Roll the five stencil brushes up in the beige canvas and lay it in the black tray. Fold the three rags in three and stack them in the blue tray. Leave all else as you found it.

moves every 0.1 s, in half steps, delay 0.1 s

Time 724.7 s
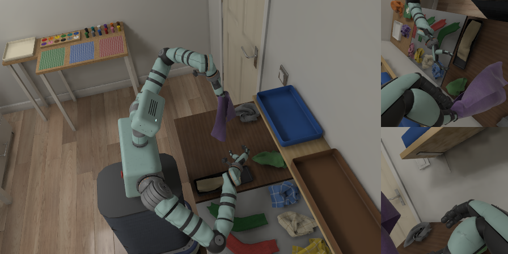C550 R531828479474534590595491530054t513506605i518573605m504573605e496823363 L516770524535580549477457587000t513471605i518460605m506459606e449746570

hold
hold
hold
hold
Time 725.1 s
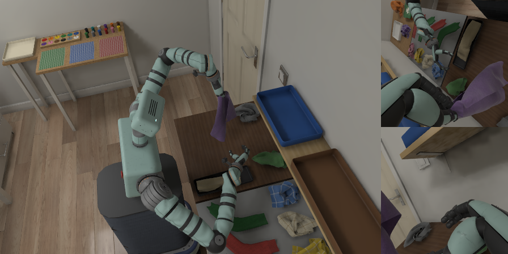C550 R531828479474534590595491530054t513506605i518573605m504573605e496823363 L516770524535580549477457587000t513471605i518460605m506459606e449746570

hold
hold
hold
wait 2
R488490512506506503500t500502500i500498500m500497500
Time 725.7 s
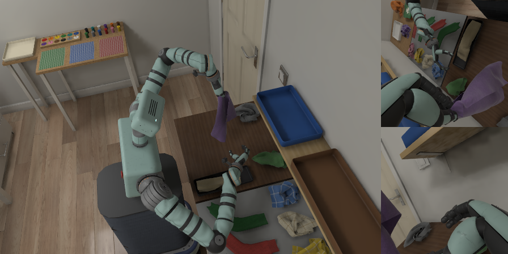C550 R531828479474534590595491530054t513506605i518573605m504573605e496823363 L516770524535580549477457587000t513471605i518460605m506459606e449746570

R478484523510514503500t500504500i500496500m500498500
R476482527510518503500t501516498i500489499m500494499e472570542
R478482527510518503500t500503500i500496500m500496500e471566548
R478484527512518504500t500504500i500496500m500495500e466566554
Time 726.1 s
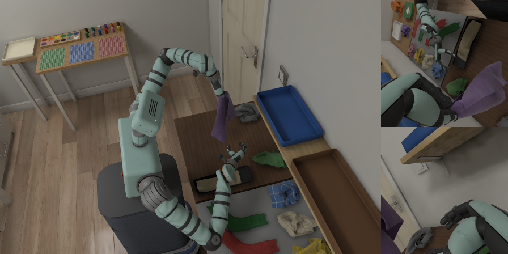C550 R527824485484527595598492518039t513515604i518565605m504568605e491837372 L516770524535580549477457587000t513471605i518460605m506459606e449746570

R478484527512518504500t499502500i500497500m500496500e463562559
R480484527512518504500i500496500m500495500
R480484527512518504500t500504500i500496500m500495500
R480486529512518504500t500504500i500496500m500496500
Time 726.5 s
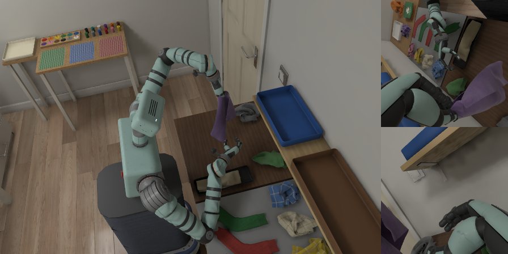C550 R523821491497519598600494504033t513517604i517562605m504563605e482850385 L516770524534580549477457587000t513471605i518460605m506459606e449746570

R480488529510518503500t500502500i500499500m500499500
R480486529510516503500t501512497i500493498m500496499
R480486529510516501500t500501500i500499500m500498500e468518556
R481488532510518501500t500507499i500496500m500498500e476510551
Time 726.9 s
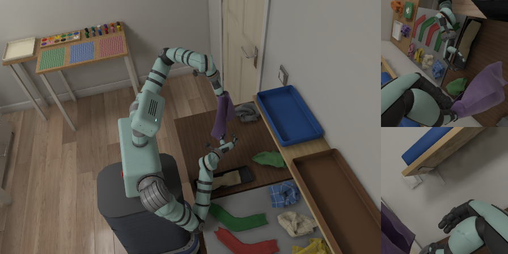C550 R519819498509511599600497491021t513524603i517556604m504559604e473857399 L516770524535580549477457587000t513471605i518460605m506459606e449746570

R481486534510518501500t501516495i500490498m500494499e472510556
R479486531510516499500t500502500i500499500m500499500
R482488530510516499500t500492502i500504501m500501501
R484492528510516501500e471502548
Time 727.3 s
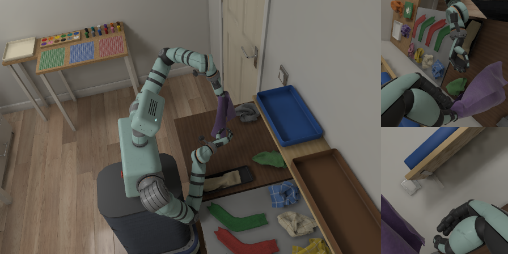C550 R516816506522504597598498478015t513528603i517554604m504557605e464859412 L516770524534580549477457587000t513471605i518460605m506459606e449746570

R486494524508516501500i500504501e489496535
R493494521e505492523
R499496520502502500500e514490514
R503498519e521490511
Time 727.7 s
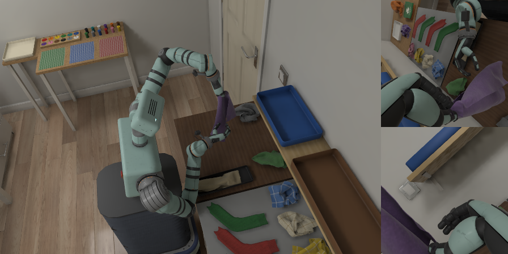C550 R515816511529500596596500471026t513520605i518558605m504558605e464858418 L516770524535580549476457587000t513471605i518460605m506459606e449746570

R510498518e527488510
R514496518e535484507
R518496517e540480504
R522498515e534480505
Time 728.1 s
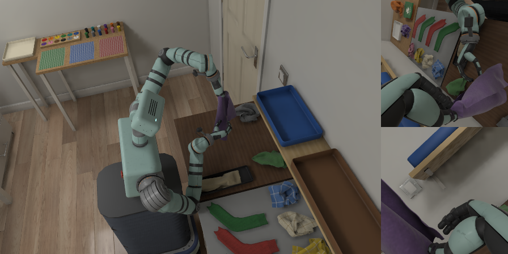C550 R518816515529500596596500471026t513520605i518558605m504559605e469856419 L516770524535580549477457587000t513471605i518460605m506459606e449746570

R522496513e523486509
R513496506e511492508
Re504498503
hold
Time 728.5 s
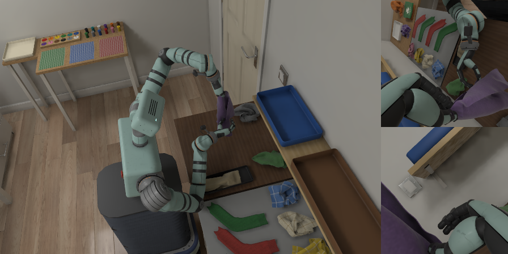C550 R522816518529500596596500471026t513520605i518558605m504559605e474853421 L516770524535580549477457587000t513471605i518460605m506459606e449746570

hold
R498496498
hold
R501496496
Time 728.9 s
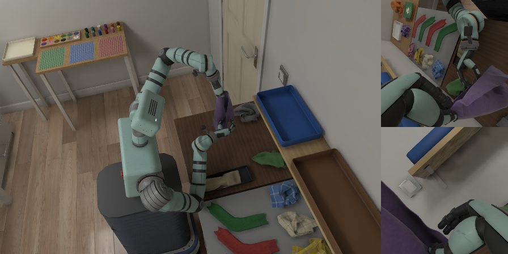C550 R522816518529500596596500471026t513520605i518558605m504559605e474853421 L516770524535580549477457587000t513471605i518460605m506459606e449746570

hold
hold
hold
hold
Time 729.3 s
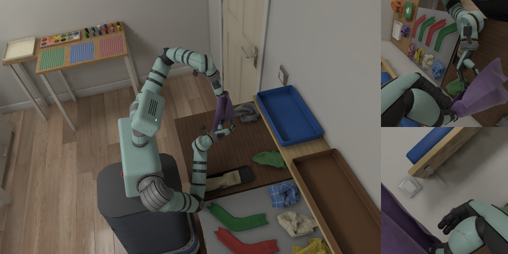C550 R522816518529500596596500471026t513520605i518558605m504559605e474853420 L516770524535580549477457587000t513471605i518460605m506459606e449746570

hold
hold
Rt500502500m500499500
R497498495t500506500i500495500m500495500
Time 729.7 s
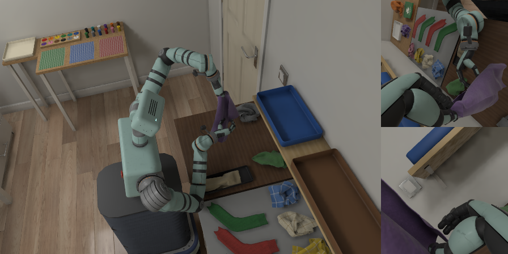C550 R522816518529500596596500471026t513520605i518558605m504559605e474853420 L516770524535580549477457587000t513471605i518460605m506459606e449746570

R495500495
R495498495t500506500i500495500m500494500
R497498495t500505500i500495500m500494500
Rt500505500i500495500m500494500
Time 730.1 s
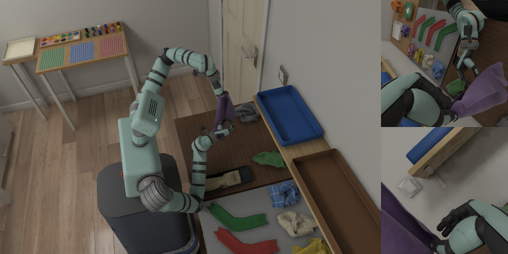C550 R521816517529500596596500471014t513526605i518553605m504553606e473853420 L516770524535580549477457587000t513471605i518460605m506459606e449746570

Rt500505500i500495500m500494500
Rt499505500i500494500m500494500
Rt499505500i500494500m500494500
Rt500506500i500494500m500494500
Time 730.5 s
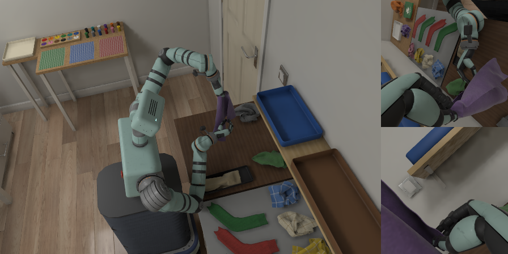C550 R521816517529500596596500471000t513533605i518546606m504545606e473853420 L516770524535580549477457587000t513471605i518460605m506459606e449746570

Rt500506500i500494499m500494500
Rt500507499i500493498m500494499
Rt500509497m500496498
Rt501518494i499488496m500492496
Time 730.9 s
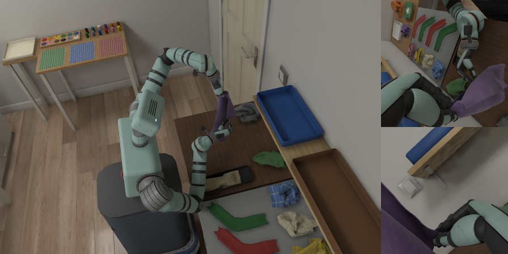C550 R521816517529500596596500471000t513533606i518543606m503542607e473853420 L516770524535580549477457587000t513471605i518460605m506459606e449746570

Rt502526490i498484493m501490494
Rt502527489i497484492m501490494
hold
Rm501491495
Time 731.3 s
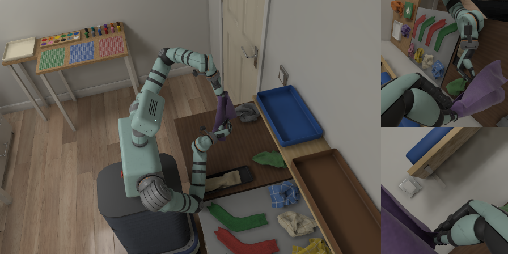C550 R521816517529500596596500471000t513535606i519543606m506541606e473853420 L516770524535580549477457587000t513471605i518460605m506459606e449746570

Ri497483492
hold
hold
R502490484490496501500 L498496498504510499500
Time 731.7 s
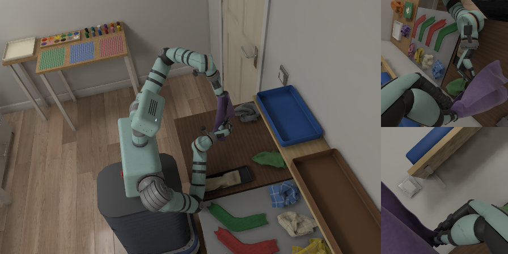C550 R521816517529500596596500471000t513536606i519542606m503540606e473853420 L516770524535580549477457587000t513471605i518460605m506459606e449746570

R506482471479492503500 L499492496507518497500
R509476465475490504500e540482477 L501490494507520497500
R509474465475490504500e543478480 L501490494506520499500
R509470463475490504500e552470479 L503488492506520499500
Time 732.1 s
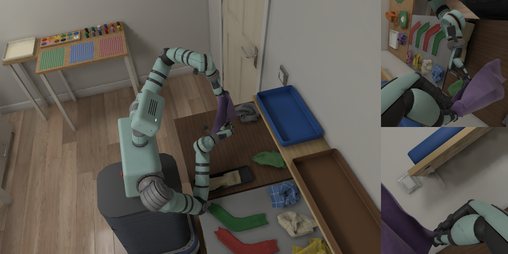C550 R523813511522518596597499478000t513536606i519542606m503539606e480850416 L516769523543577547488453587000t513471605i518460605m506459606e449747570

R509468463475488504500e560460474 L503488492507522497500
R512466461475488504500e565452473 L503486490507522497500
R512464459475490504500e555454480 L503486490507520497500
R512460459475490506500 L503484490507520497500
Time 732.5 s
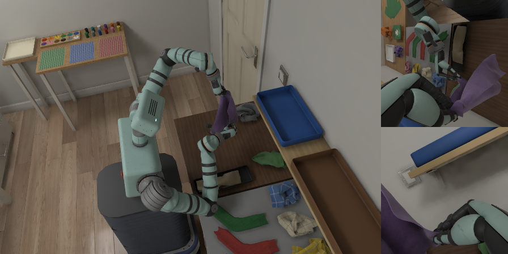C550 R526807502514536592599499486000t513536606i519542606m503539606e493841410 L518767522552574543502449586000t513471605i518460605m506459606e451747570

R512458459475488504500 L503484490507520497500
R513456455472488500500 L504482486509522495500
R515452452469490493500 L506480485509522493500
R516444448469492491500e550430477 L509480481509522493500
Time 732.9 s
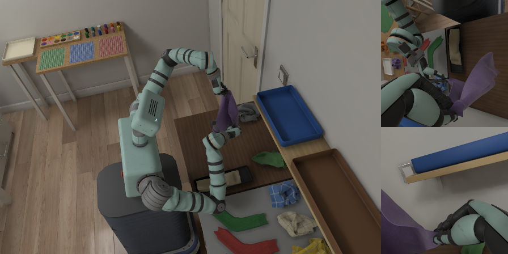C550 R529798492507555583600496494000t513536605i519542606m503539606e502831409 L520763519561570538514444582000t513471605i518460605m506459606e453747568

R518438446469492493500e554416465 L511478477509522493500
R518434444471490494500e547412466 L512474473509522491500
R519430442471490492500e539414469 L512474473507522491500
R518430444469490491500 L512474473507522491500
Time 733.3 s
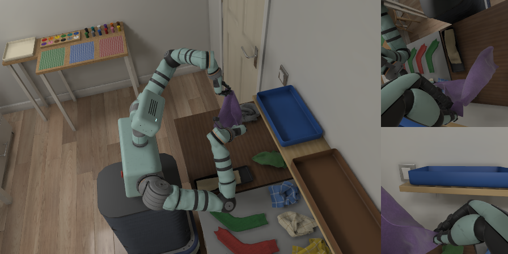C550 R533787481505571571600491501000t513536605i519542606m503539606e510817403 L523759515570564532522438575000t513471605i518460605m506459606e456746565

R517432450469490493500 L512474475509522491500
R515434454469490493500 L509476477509522493500
R512438459471492492500 L509476477509522493500
R511442465475496488500e506438489 L509478481511524492500
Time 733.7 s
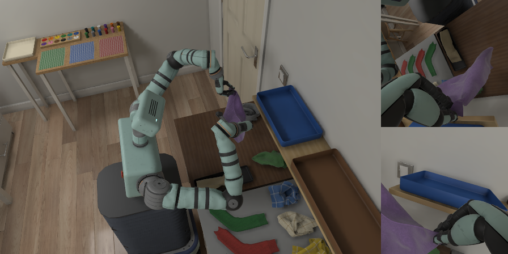C550 R537773470506585552598487511000t513536605i519542606m503539606e516797396 L526754509578559523531432567000t512471605i518460605m506459606e460745561

R509446467482498487500e501452494 L507480483513526492500
R509448469486500488500e499458492 L507480483515528494500
R506448471486502486500e499460494 L506478485515528494500
R506450471486502486500e497460492 L506480485515526494500
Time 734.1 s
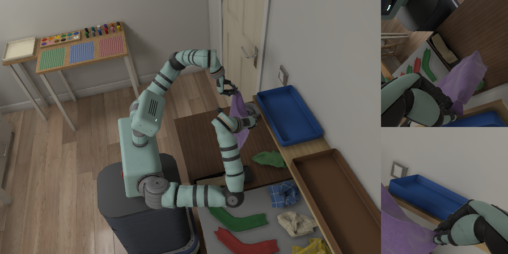C550 R540760462514591539597478515000t513536605i519542606m503540606e516781392 L529749505585552511541423550000t512471605i518460605m506459606e463744556

R506452473486500486500e494456485 L506480485515526494500
R505452477486500486500e492456485 L506480487515526492500
R505454479486502486500 L506482487515526492500
R503454480486502486500e492462497 L506482489515526494500
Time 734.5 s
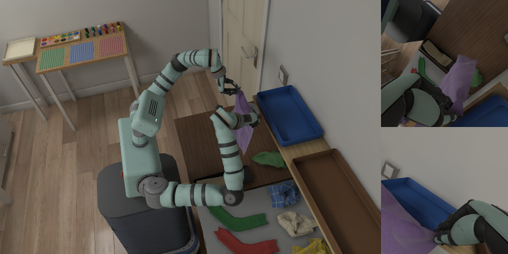C550 R542750456524593528594470517000t513536605i519542606m503540606e514771389 L531745501588547499545417532000t512471605i518460605m506459606e466743553

R503456482486500486500e491460495 L506482489515526494500
R502458486486500486500 L506482489515526494500
R500462488486500486500 L503484490515526494500
R497476493 L501488494509516495500
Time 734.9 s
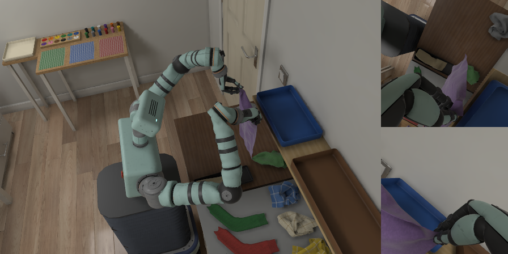C550 R544742452534592518591463520000t513536605i519542606m503540606e512763388 L533742499589544486546412513000t512471605i518460605m506459606e468743549

R496490497496500497500
hold
hold
hold
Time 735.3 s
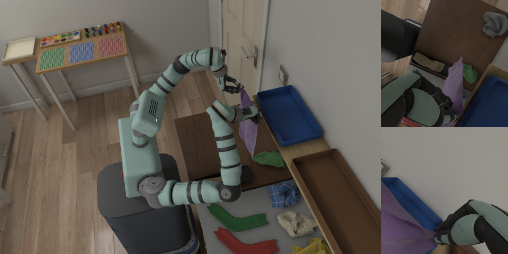C550 R544741452535592516590462521000t513536605i519542606m503540606e512762388 L533741498589544485545412511000t512471605i518460605m506459606e468743549

hold
R496498501 L496498501
L494498501
R496498501
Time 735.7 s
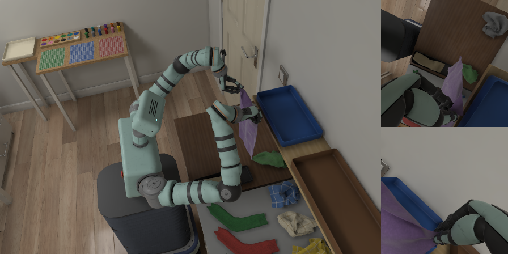C550 R544741452535592517590462521000t513536605i519542606m503540606e512762388 L533742498589544485545412511000t512471605i518460605m506459606e468743549

L496496499
hold
hold
hold
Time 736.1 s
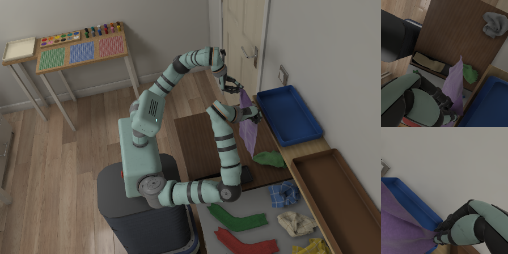C550 R544741452535592517590462521000t513536605i519542606m503540606e512762388 L533741498589544485545412511000t512471605i518460605m506459606e468743549

hold
hold
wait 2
R496490501501500496500 L497494504503498496500
R495484503503500490500 L495492507503496490500
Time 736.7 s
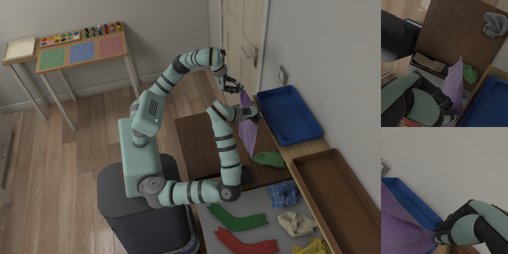C550 R544741452535592517590462521000t513536605i519542606m503540606e512762388 L533741498589544485545412511000t512471605i518460605m506459606e468743549

R493482505504500488500 L495490507504496488500
R493482505502500488500 L495490509506496489500
R495482505502500488500 L495490509506496489500
R495482505504500488500 L497492508503496490500
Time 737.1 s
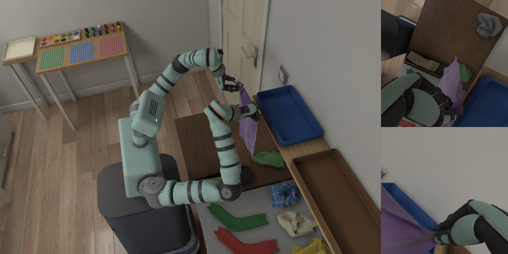C550 R543738453542589518587455520000t512536605i519542606m503540606e512763390 L532740500592537489538408509000t512471605i518460605m506459606e467743551

R495482505504500488500 L497492508503496490500
R497484504501500490500 L495492507503496490500
R496490501501500494500 L495492503503498492500
hold
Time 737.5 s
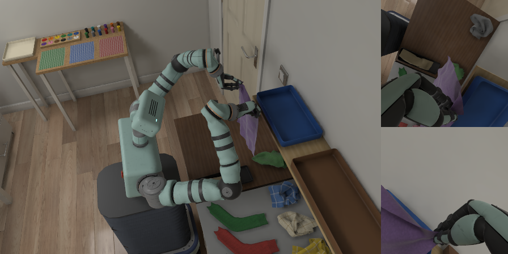C550 R544735454549585520583448519000t513536605i519542606m503540606e513763391 L532739502595531493531405508000t512471605i518460605m506459606e466744553

hold
L498498500
hold
hold
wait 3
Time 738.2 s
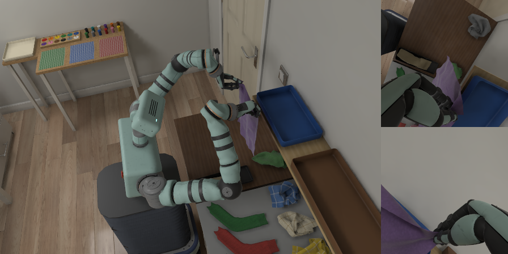C550 R543734454549585520583447519000t513536605i519542606m503540606e513764391 L532738502595529493530405507000t512471605i518460605m506459606e466744553

hold
hold
R491496517497502506500e501496520 L494512511497504504500
R485496534494502511500 L491526521495506507500
R484496542494500513500 L490530527495508507500
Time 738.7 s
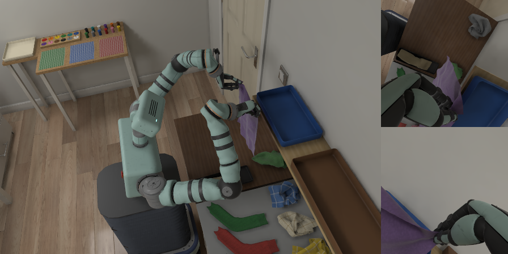C550 R543734455548586519584449519000t513536605i519542606m503540606e513763393 L532740503595530492531405507000t512471605i518460605m506459606e465745554

R484494538494500513500e488464525 L490526525495510507500
R485496530494502513500e487464520 L491522517495510509500
R487496522494502513500e488468516 L492518511495508509500t503477491e494512515
R488496516496500512500 L495514507497506506500t502484494i499505497m498503497
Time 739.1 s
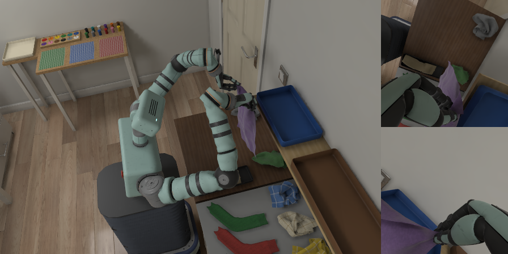C550 R540735465537592514590460520000t513536605i519542606m503540606e509752399 L530747508592536483538408509000t512471605i518460605m506459606e463750561

R488496512497500510500 L495510505497504504500t501499498i500490501m498491499
R490498511497500510500 L495510503t500510499i500481501m498484499
R492498511497500510500 L495508503500502502500t501513500i499481500
R495500509497500510500 L495506503500502502500t500512501m499487500
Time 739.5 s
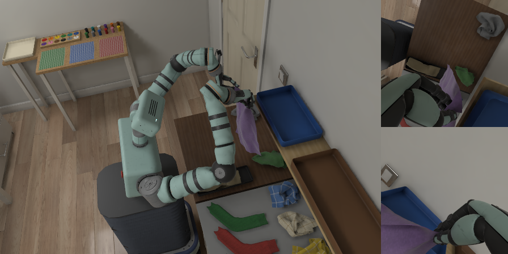C550 R538734467531594511592467521000t513536605i519542606m503540606e508749401 L530750510590538481541409510007t513471604i518452605m504451605e463752563

R493498507497500510500e493486509 L495506505495502503500m499493500
R493498507e491482505 L495506505489494508500t500502500i500499500
R493496507499500504500 L495504507482482512500m500499500
R493498505 L493504507478478511500
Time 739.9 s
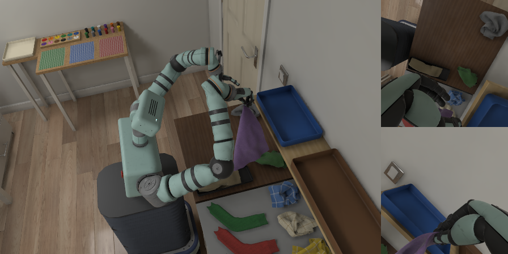C550 R537735470525597509594474522000t513536605i519542606m503540606e506745403 L529752511589541480544411514031t513482605i517439605m503439605e462753565

R493498505498500502500 L495504507476478511500
R493498505498500502500 L495502509476480513500
R493498505498500502500 L492502511478480513500
R493498505498500502500 L494502513478478513500
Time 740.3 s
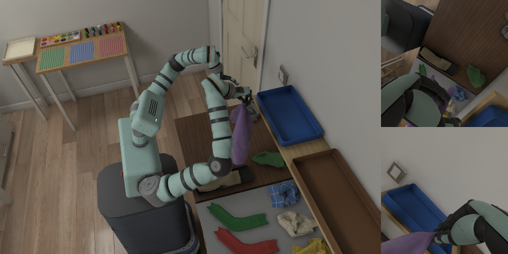C550 R536735471523597508595476522000t513536605i519542606m503540606e505744404 L528754513588546487548420536030t513482604i518440605m503439605e460754567

R495496505497500504500 L494502513476478513500
R495496503 L494502513478480513500
R495498503500500502500 L494502513478480513500
R495498503500500502500 L494502511478478513500
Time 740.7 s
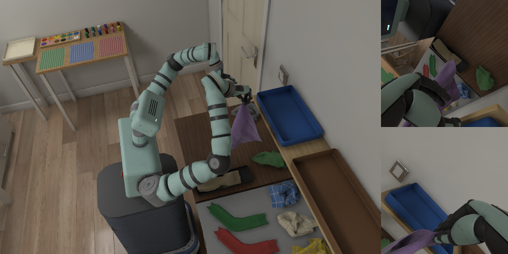C550 R536735473520598506595479522000t513536605i519542606m503540606e504743406 L527755517584553492547433557030t513482604i518440605m503439605e458755569

R493498503498502502500 L494502511478478513500
R494498501498502502500 L494502511476478511500
R496496501499500504500 L492504511476480511500
R496496501 L494504511478480513500
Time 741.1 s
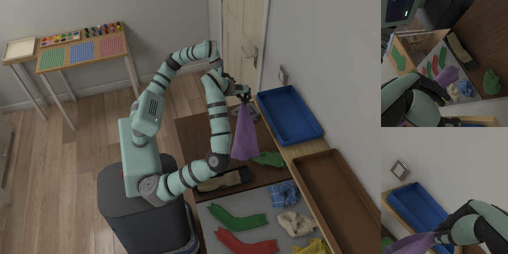C550 R535735474519598505596480522000t513536605i519542606m503540606e503742407 L527756520580560496542449575030t513482604i518440605m503439605e455757572

R496498501498500502500 L494504511478480513500
R496498501 L495504509478480515500
L495504507477480517500
R496498499 L495504507479480517500
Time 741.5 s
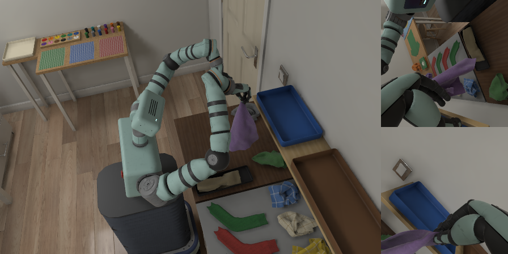C550 R535735475517598504596483522000t513536605i519542606m503540606e503741409 L525758523574568497533468589030t513482604i518440605m503439605e452759575

R496498499 L497504510479480517500
R496498499 L497506510477480517500
R496496499 L495508509477480517500
R496496501 L495506509479482517500
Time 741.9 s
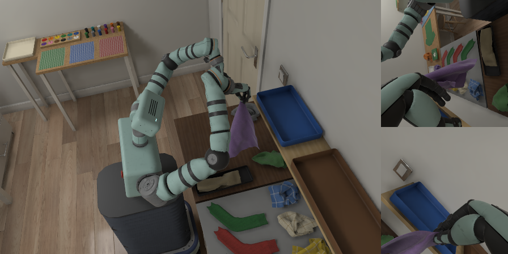C550 R534735476517598504596482522000t513536605i519542606m503540606e503741409 L525760526564576495522487597030t513482604i518440605m503439605e449760577

L495506509479482517500
R496498499 L495508507479480517500
L495508507477480517500
R496498497 L495508507477480517500
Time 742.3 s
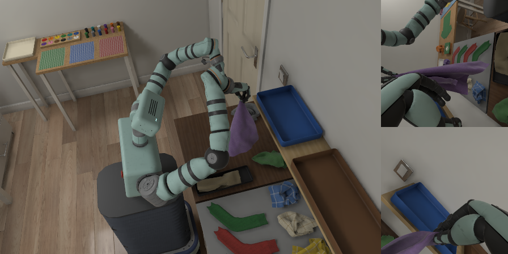C550 R534735476517598504596482522000t513536605i519542606m503540606e502741410 L523763528553584490506508600030t513482604i518440605m503439605e445763580

R496498499 L495508507479482517500
L495508505479482517500
L497508504477480517500
R496498497 L497508504477480517500
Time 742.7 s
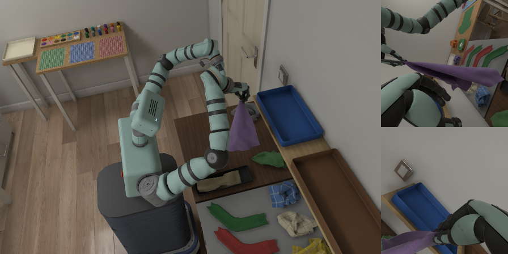C550 R534736477517598504596482522000t513536605i519542606m503540606e502741410 L523765530545588484491522597030t513482604i518440605m503439605e443764581

R496498499 L497508504479482517500
L495510503479482519500e497522508
L496510501477484519500e499528508
R496498497 L498510502477484519500e499528508
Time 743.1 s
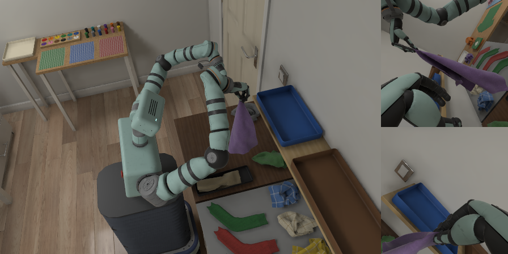C550 R534736477517598504596482522000t513536605i519542606m503540606e502741410 L522768531534590473471537588030t513482604i518440605m503439605e440768584

R496498499 L498510502479486517500e499524508
L498506500488492510500e502520500
hold
hold
